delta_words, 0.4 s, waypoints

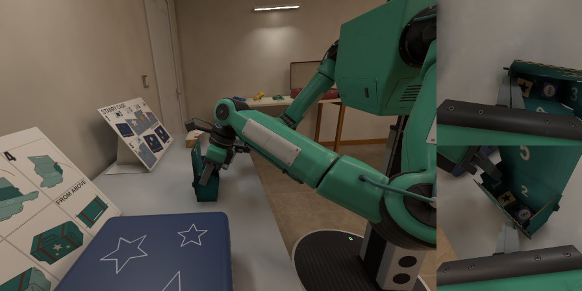R 7 295 610, -45 64 -62, -80 1 60, 0. L -58 282 496, -42 90 3, 7 0 100, 1. Base. Camera 357, -2 34 94, 100 6 0

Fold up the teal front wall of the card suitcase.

R left 12 up 2 near 3 tipaway 0 L down 1 tipaway 0 close 1 B500500500
